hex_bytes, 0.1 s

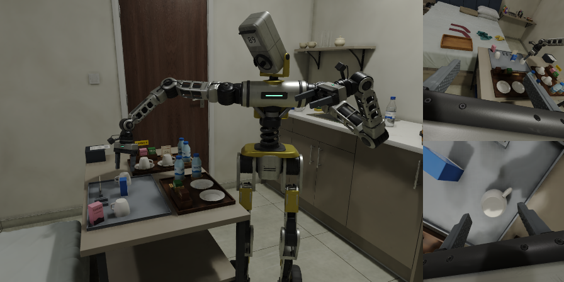R -426 500 1348, -8 98 -19, -90 1 43, 80. L 326 141 1028, -95 29 -11, -14 -7 99, 110. Base. Camera 587, 0 26 96, 100 1 0

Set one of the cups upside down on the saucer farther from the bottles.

7F67FE8828007FF81D451800800800800800800000800800800
